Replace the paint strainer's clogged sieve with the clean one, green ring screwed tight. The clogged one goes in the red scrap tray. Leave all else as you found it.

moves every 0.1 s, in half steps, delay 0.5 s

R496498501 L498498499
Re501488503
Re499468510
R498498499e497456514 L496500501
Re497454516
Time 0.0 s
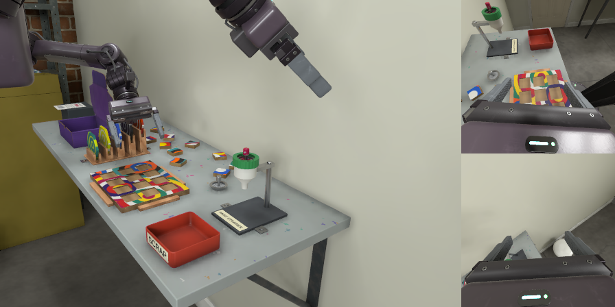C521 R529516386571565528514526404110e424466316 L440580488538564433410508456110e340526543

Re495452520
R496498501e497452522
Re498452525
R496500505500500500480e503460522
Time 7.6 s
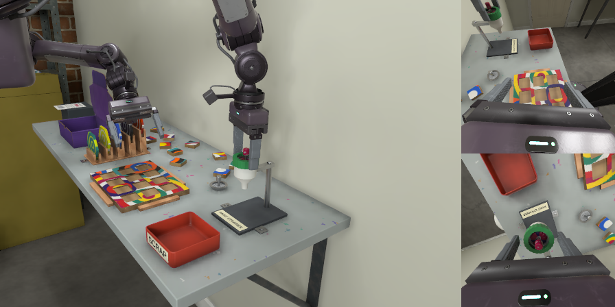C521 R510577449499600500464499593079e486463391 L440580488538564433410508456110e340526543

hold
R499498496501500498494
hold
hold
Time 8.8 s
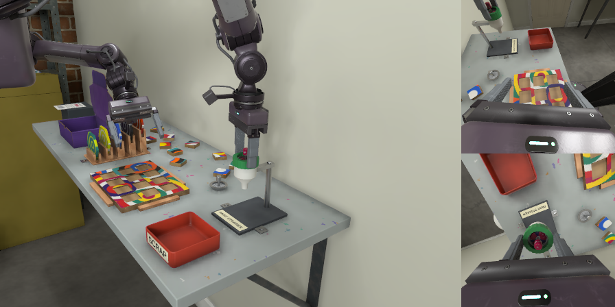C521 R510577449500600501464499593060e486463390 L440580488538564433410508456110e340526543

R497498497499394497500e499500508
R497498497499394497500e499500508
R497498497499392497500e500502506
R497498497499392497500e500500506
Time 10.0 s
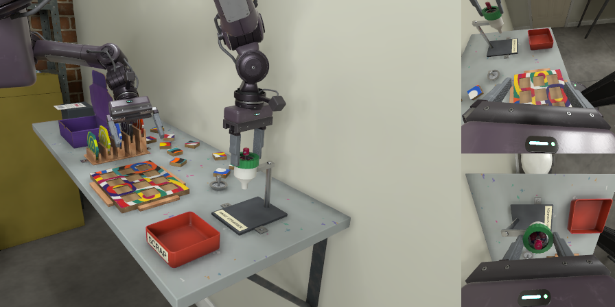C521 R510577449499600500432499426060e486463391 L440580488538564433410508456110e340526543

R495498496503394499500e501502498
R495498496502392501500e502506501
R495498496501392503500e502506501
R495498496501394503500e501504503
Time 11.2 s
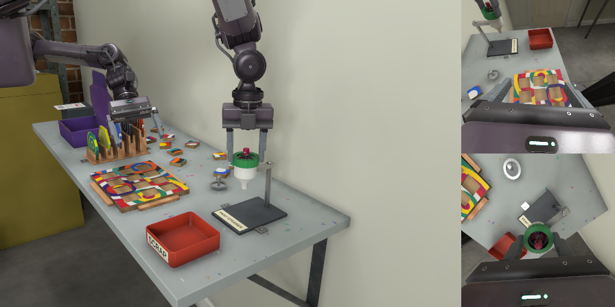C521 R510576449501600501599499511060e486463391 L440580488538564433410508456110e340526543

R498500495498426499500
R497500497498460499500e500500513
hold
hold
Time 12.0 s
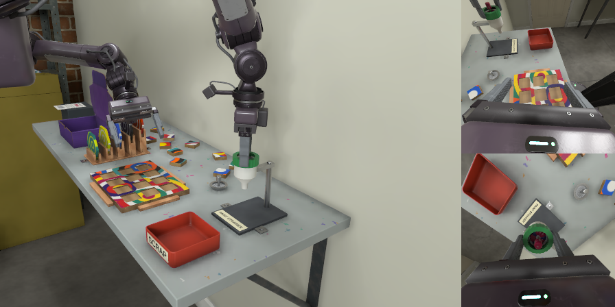C521 R510576449500600501511499599060e486463390 L440580488538564433410508456110e340526543

hold
hold
hold
R498498499500532500500
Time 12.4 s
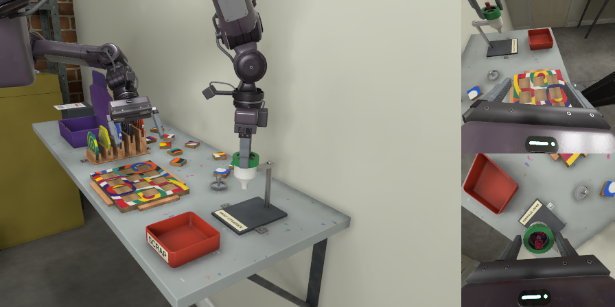C521 R509576449500600501511499599070e486463391 L440580488538564433410508456110e340526543

R498498499500566500500e500504506
R499498497500588500500e499500508
R498498499500600500500e500500506
R498498499500606500500e501502504
R499500497500608500500e501502504
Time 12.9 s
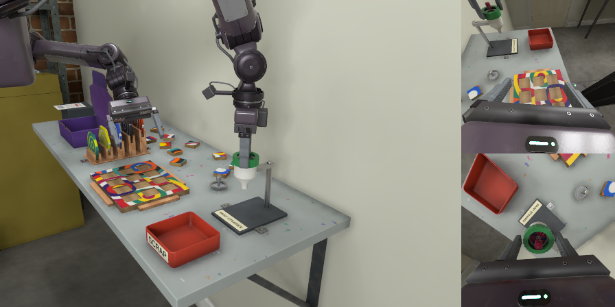C521 R509576449500600500514500599070e486463391 L440580488538564433410508456110e340526543

R499498497500608500500e501502504
R499498497501608498500e501502504
R498500499501608498500e501502504
R498498499500608500500e500502506
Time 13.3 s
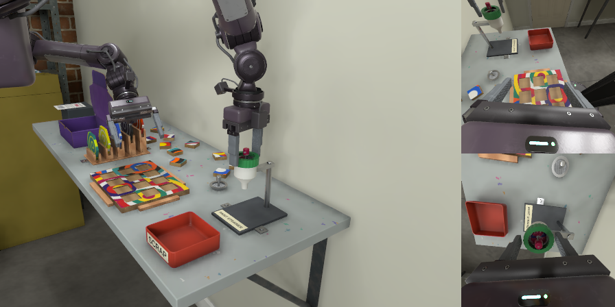C521 R509576449500600500574500568070e486463391 L440580488538564433410508456110e340526543

R497498497500608500500e500502506
R499498497500608500500e501502504
R499498497502608501500e501502504
R499498497500606500500e501502504
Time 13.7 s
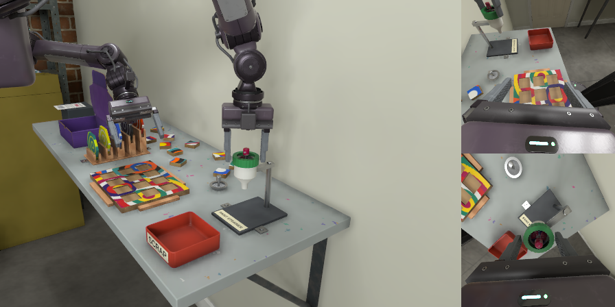C521 R510576449501600500600499492070e486463391 L440580488538564433410508456110e340526543

R497498497500606500500e500502506
R496500499500608500500e500502506
R498500499500608500500e500500506
R498498499500608500500e501504509
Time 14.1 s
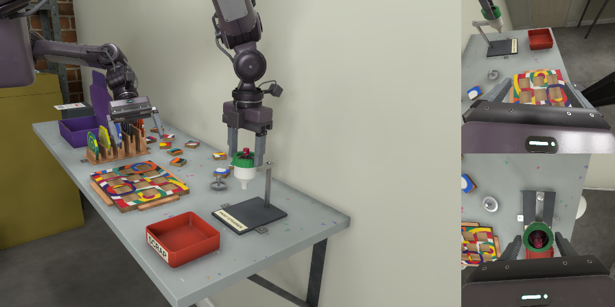C521 R510576449500600500563500422070e486463391 L440580488538564433410508456110e340526543

R498498499500608500500e501502504
R499498497500608500500e501502504
R499498497500608500500e501502504
R498500499500606500500e500502506
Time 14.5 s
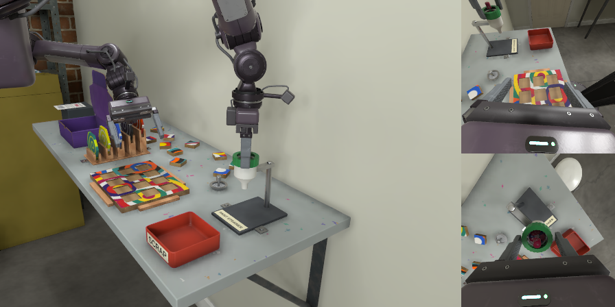C521 R509576449500600500486500401070e486463391 L440580488538564433410508456110e340526543

R498500499500606500500e500502506
R498498499500608500500e501502504
R498498499502608501500e501502504
R498500499502608501500e501502504
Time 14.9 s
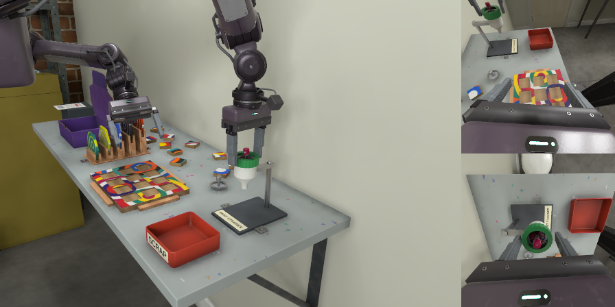C521 R510576449500600500418500442070e486463391 L440580488538564433410508456110e340526543

R499498497500608500500e502506507
R499498497499606502484e502506507
R498500499500594500500e500502506
R498500499500578500500e500502506
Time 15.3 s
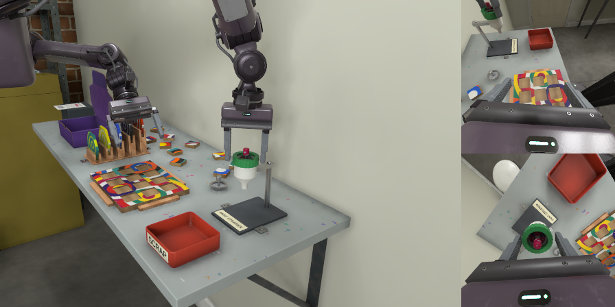C521 R510576449500600501404500529070e486463391 L440580488538564433410508456110e340526543

R498498499500546500500
hold
hold
hold
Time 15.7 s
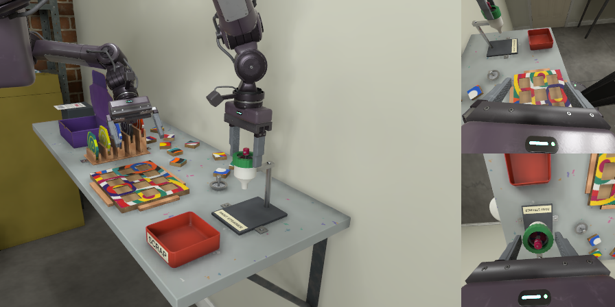C521 R510577449500600500452500588070e486463391 L440580488538564433410508456110e340526543

hold
hold
R498498499500468500500
R498498499500432500500e500500506
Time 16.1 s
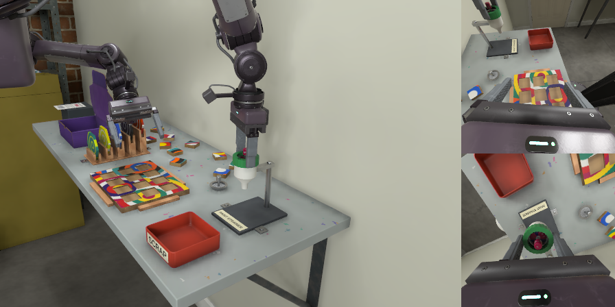C521 R510577449500600500471500596059e487463391 L440580488538564433410508456110e340526543

R498498499500410500500e501504503
R498498499500398500500e501504503
R496498499500392500500e501502504
R496498499500392500500e501502504
R496496499500392500500e501502504
R496496499500392500500e501502504
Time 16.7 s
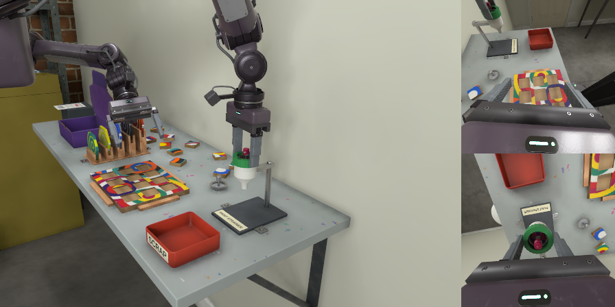C521 R510577449500600500441500581059e486463391 L440580488538564433410508456110e340526543

R496496499500392500500e501502504
R496496499500392500500e500502506
R494496498500392500500e500502506
R494496498500392500500e501502504
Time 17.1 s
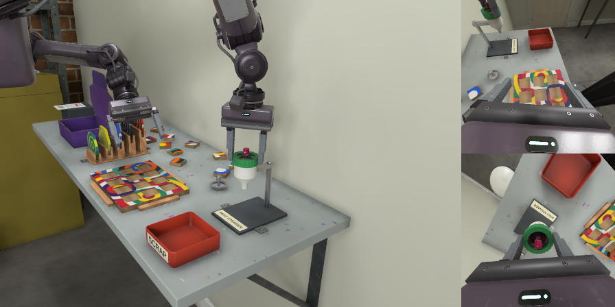C521 R510577449500600500401500514059e486463391 L440580488538564433410508456110e340526543

R494496498500392500500e501502504
R494496498500390500500e501502504
R494498498500390500500e501502504
R494498498500392500500e501502504
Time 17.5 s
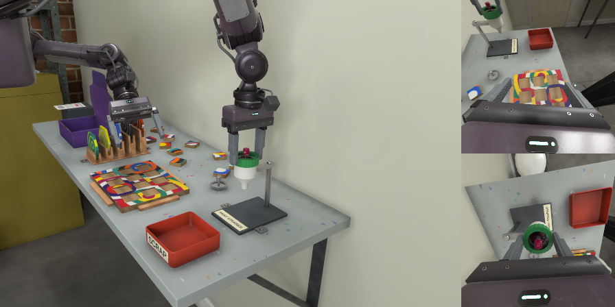C521 R510576449500600500422500437059e486463391 L440580488538564433410508456110e340526543

R494498498500392500500e501502504
R494498498500392500500e501502504
R494498498500392500500e501504503
R495498496500392500500e501504503
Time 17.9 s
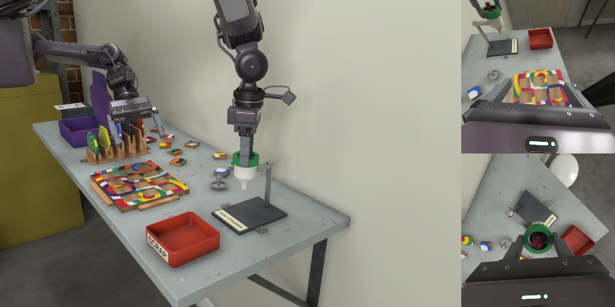C521 R510576449500600500493500400059e486463391 L440580488538564433410508456110e340526543

R495498496500392500500e501502504
R495498496500392500500e501502504
R497498497500392500500e501502504
R497498497500392500500e501502504
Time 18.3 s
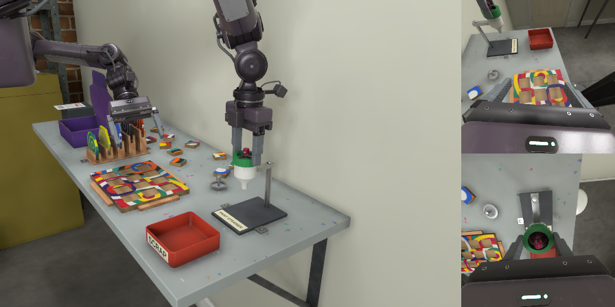C521 R510576449500600500568500427059e486463391 L440580488538564433410508456110e340526543

R497498497500392500500e501502504
R497498497500392500500e501502504
R497498497500390500500e501504504
R499498497500394500511e500504506
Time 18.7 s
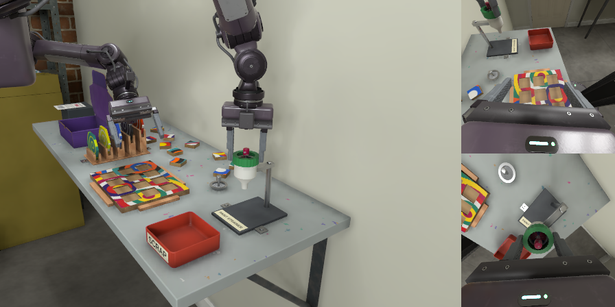C521 R510576449500600500600500500059e486463391 L440580488538564433410508456110e340526543

R499498497500404500500e500502506
R496500499500426500500
R496500499500460500500e500500506
hold
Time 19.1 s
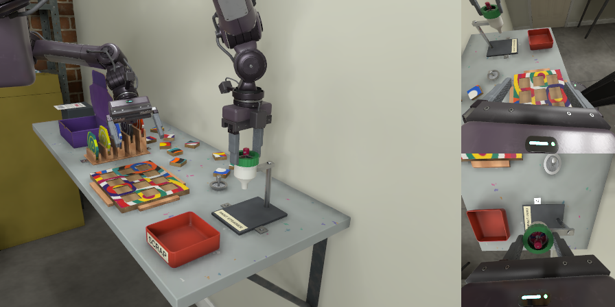C521 R510576449500600500561500580059e486463391 L440580488538564433410508456110e340526543

R499498497500498500500
hold
hold
R498498499
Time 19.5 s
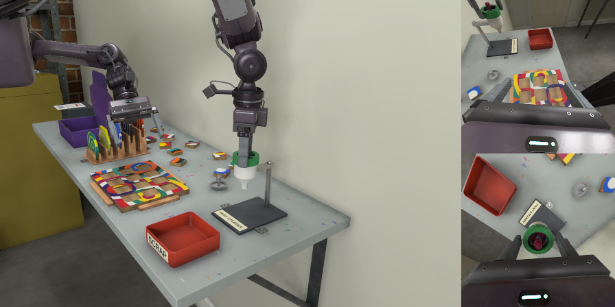C521 R509576449500600500512500599070e486462391 L440580488538564433410508456110e340526543

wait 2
R498498499500534500500
R498498499500568500500e502506501
R499500497501588498500e501502504
R499498497501600498500e501500504
R499498497500606500500e500502506
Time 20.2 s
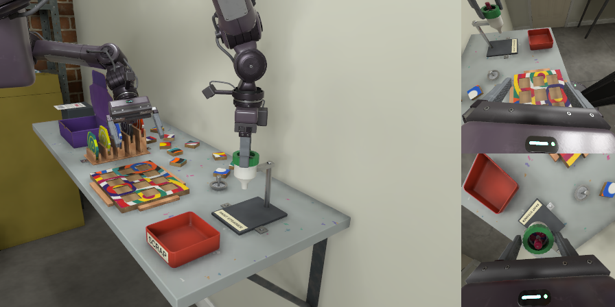C521 R510576449500600500510500600070e486463391 L440580488538564433410508456110e340526543

R499498497500608500500e500502506
R498498499500608500500e500502506
R496498499500608500500e501500504
R497498497500608500500e501502504
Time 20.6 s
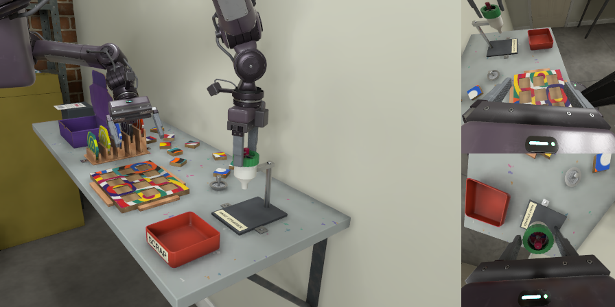C521 R510576449501600500550499586070e486463391 L440580488538564433410508456110e340526543

R499498497501608498500e501502504
R499498497501608498500e501502504
R496498499500608500500e500502506
R496498499500608500500e500502506
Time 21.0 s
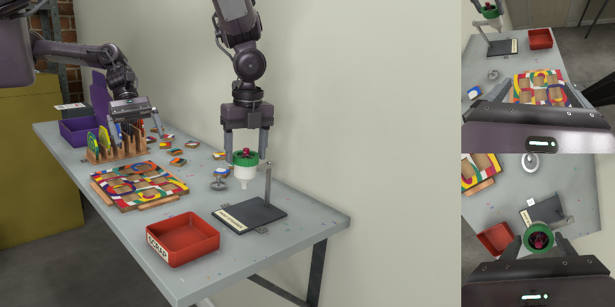C521 R510576449501600500597499523070e486463391 L440580488538564433410508456110e340526543

R499498497500606500500e501502504
R499498497502606501500e501502504
R499498497500608500500e501502504
R498498499500608500500e500500506
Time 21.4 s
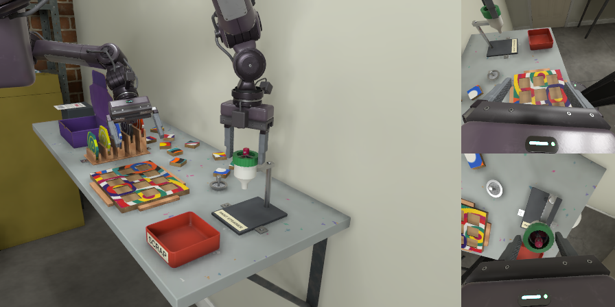C521 R510576449501600500583499445070e486463391 L440580488538564433410508456110e340526543

R498498499500608500500e500500506
R496498499500608500500e501502504
R498498499500608500500e501504504
R498500499500606500500e502506507
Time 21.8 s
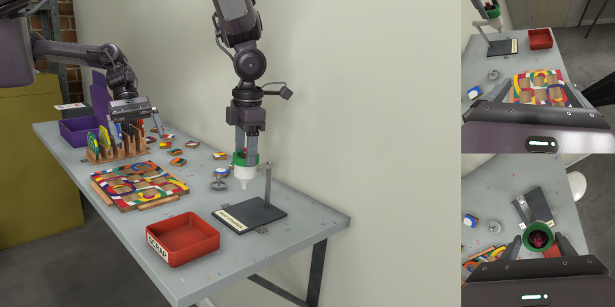C521 R509576449500600500518500402070e486463391 L440580488538564433410508456110e340526543

R498500499500606500500e502506507
R498500499500608500500e500502506
R499498497500608500500e500502506
R498498499500608500500e500502506
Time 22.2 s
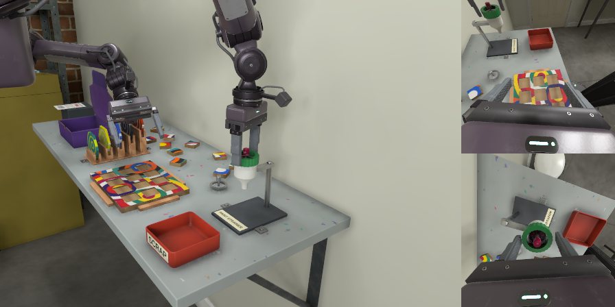C521 R509576449500600500440500420070e486463391 L440580488538564433410508456110e340526543

R498498499500608500500e501502504
R498498499500606500500e501502504
R499498497500604500484e501502504
R499500497500594500500e501502504
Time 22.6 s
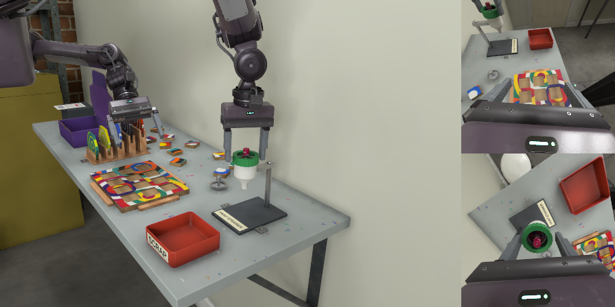C521 R509576449499600500401499489070e486463391 L440580488538564433410508456110e340526543

R498498499500580500500
R498498499500546500500e501502504
R498498499502516501500
hold
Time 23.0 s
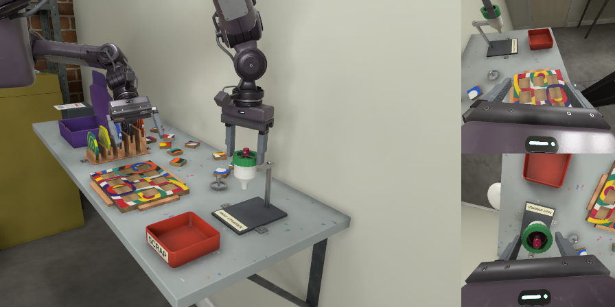C521 R509576449500600500423500564070e486463391 L440580488538564433410508456110e340526543

hold
R496498499502498501494
hold
hold
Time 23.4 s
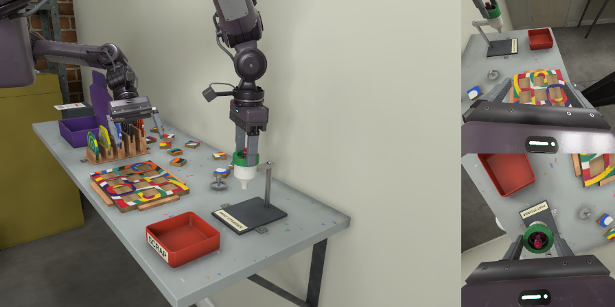C521 R510576449500600500470500595060e487463390 L440580488538564433410508456110e340526543

R496498499502468501500
R496498499502436501500e499498508
R496498501502414501500e501504504
R496498501502402501500e501506503
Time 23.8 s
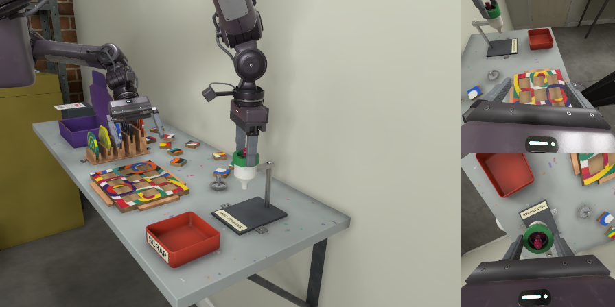C521 R510576449500600500470500596060e486463390 L440580488538564433410508456110e340526543

R496498501502396501500e502506507
R496496501501394503500e502506505
R496496501501394503500e502506505
R496496501499396502500e501502504
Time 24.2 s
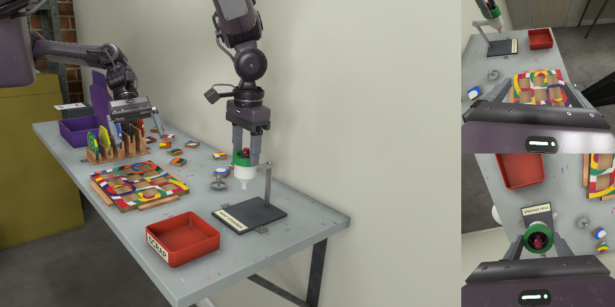C521 R510576449500600500442500582060e486462391 L440580488538564433410508456110e340526543

R494496500499396502500e501506509
R494496500499396502500e500502506
R494496500499394502500e502506507
R494496500499394502500e502506507
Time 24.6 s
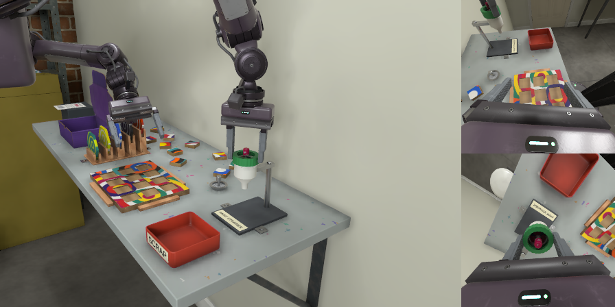C521 R510576449500600500401500517060e486463391 L440580488538564433410508456110e340526543

R494496500499396502500e501504511
R494494500499396502500e499498510
R492494499497394501500e501502511
R492494499498394499500e501504509
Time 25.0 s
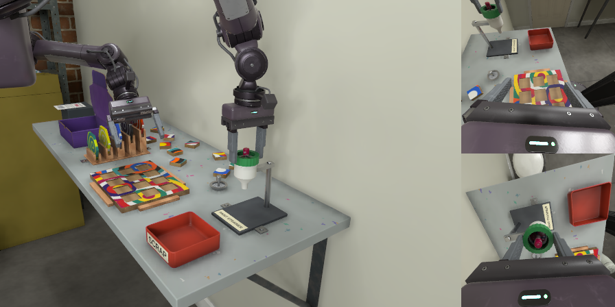C521 R510576449500600500418500442060e486463391 L440580487538564433410508456110e340526543

R492494499497396501500e501502511
R492494497497396501500e499498510
R492494497498396499500e499498510
R492494497498394499500e499500508
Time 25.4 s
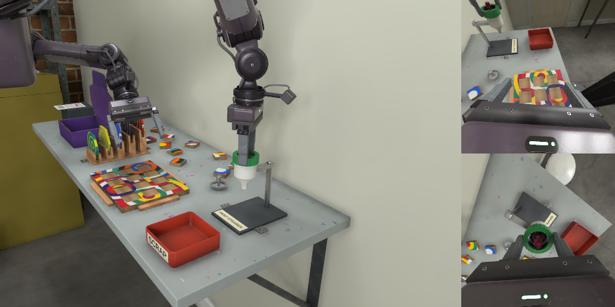C521 R510575449500600500494500400060e486463390 L440580488538564433410508456110e340526543

R492494497498394499500e499498508
R492494497498396499500e499498508
R495494496498396499500e499498508
R495494496498396499500e500500506
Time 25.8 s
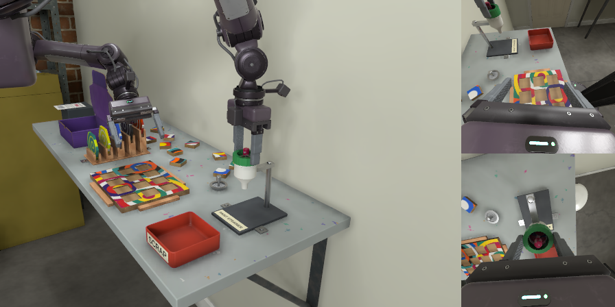C521 R510575449500600500566500425060e486463390 L440580488538564433410508456110e340526543

R495496496500396500500e500500506
R496498499500396500500e500500506
R498500499499396502500e500502506
R499500497500398500500e500502506
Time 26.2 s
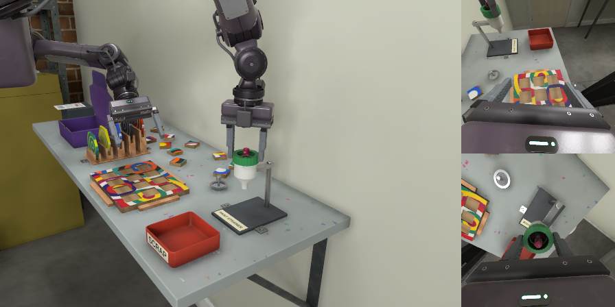C521 R510575449501600500599499485060e486462390 L440580488538564433410508456110e340526543

R499498497500408500500e501502504
R498496499500424500500e500500506
R498498499500456500500
R499498497500484500500
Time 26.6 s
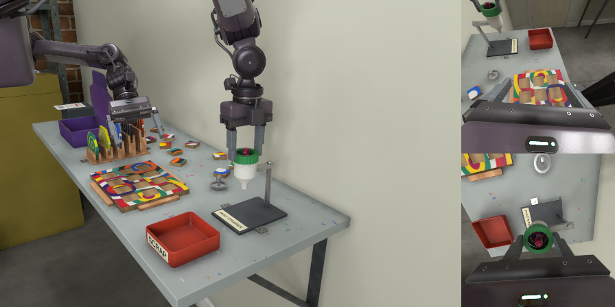C521 R509574449501600500580499559060e486462390 L440580488538564433410508456110e340526543

hold
hold
hold
R498488499
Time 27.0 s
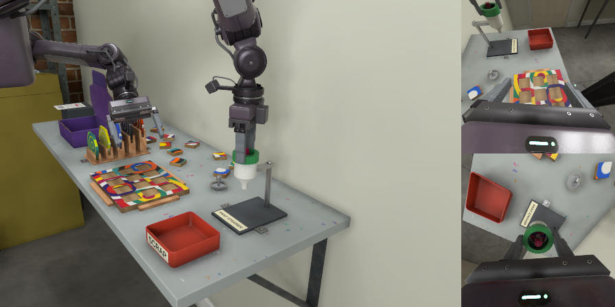C521 R509574449500600501530499595060e486461390 L440580488538564433410508456110e340526543

R498476499500502500500 L501498498500500500460
R498466499502508501500 L509496492500496500460
R501464498505516504500e499496478 L520492486501492503460
R510466497508524509500e503506473 L539484473502484505500
R519474494509530511500 L559480463504476508500
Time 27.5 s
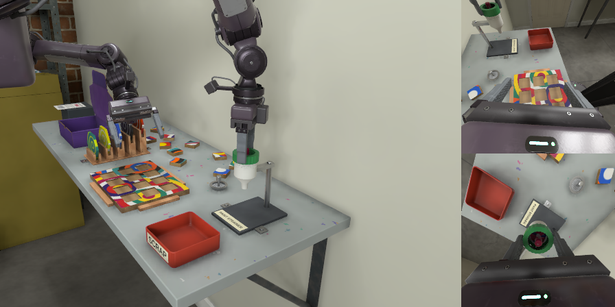C521 R510574449500600501527499596060e486461391 L440580488538564433410508456110e340526543

R525482494511532510500 L575476454505470510460
R530488493511532510500 L583474450507468511460
R530492493511532510500 L583472448507466511470
R529494495511532510500e501506492 L583474450505464510500
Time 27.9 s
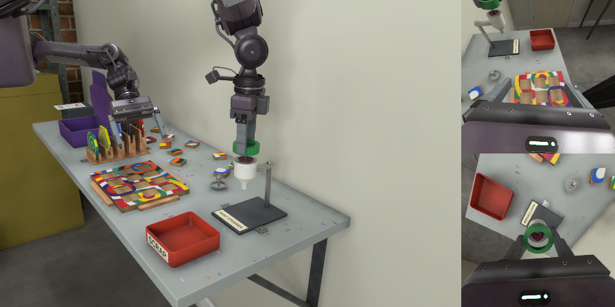C521 R510568449499600503533498594060e485459387 L443579486540564434412507454110e341527543

R529494495511532510500e500504494 L581474449504464512500
R529492495511530510500e501506492 L580474451504466512500
R529494495511530510500e503510492 L580474451505466510500
R529496495510532508500e504514495 L580476451507464511500
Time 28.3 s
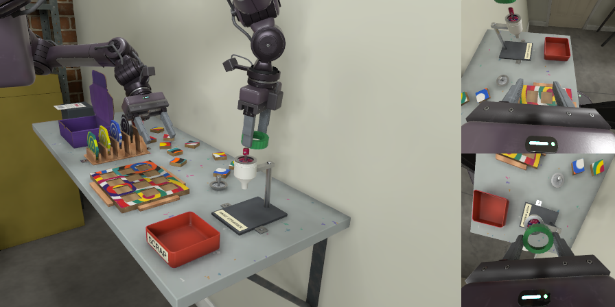C521 R515564448492599511555495584060e485461381 L458574477547569446423503437054e355532539

R529496495509532510500e502510494 L580476451507464511500
R529494495511532510500e502512494 L579480453505466510500
R531494496512532508500e504516495 L574486458503468510500
R529496495509532510500e504516495 L564490463503472510500
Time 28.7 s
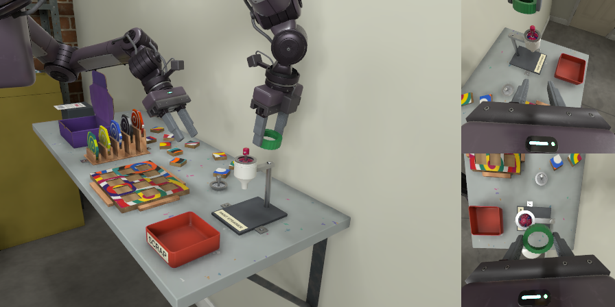C521 R523563447488596523575494565060e485462377 L479568465553576464445499417038e383534527

R530496498509532510500e505518498 L542498476502482505500
R528496497511530510500e503514497 L520506490501490503500
R524496498510526508500e502508501 L506506500
R518494498505518504500e502504505
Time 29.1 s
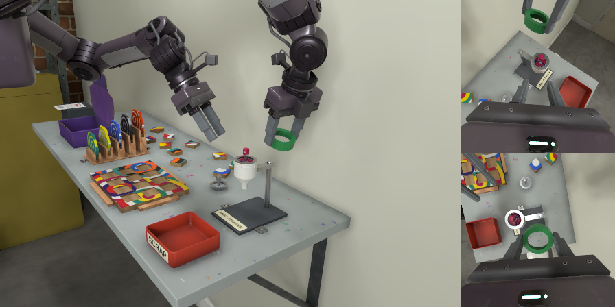C521 R530562446487594533588496547060e485464375 L496565455554582480466499406038e401530514

R509496499502510501500e503504510
hold
L496500501
hold
